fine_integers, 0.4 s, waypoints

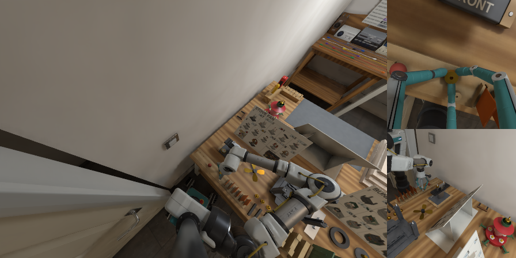R 331 -53 24, 0 0 -100, -41 -91 0, 19, tips 0 -15 199, 13 7 199, -15 9 199. Base. Camera 85 29 1023, 39 26 -88, 54 -84 0
33081,-5296,2436,30685,-6595,53,1885,0,-1538,19859,1315,717,19907,-1483,854,19922,0,0,0

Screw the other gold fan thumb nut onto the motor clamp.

36239,-4763,9779,31417,-629,38,401,0,-502,19563,-85,-70,19327,21,-48,19376,14,0,0
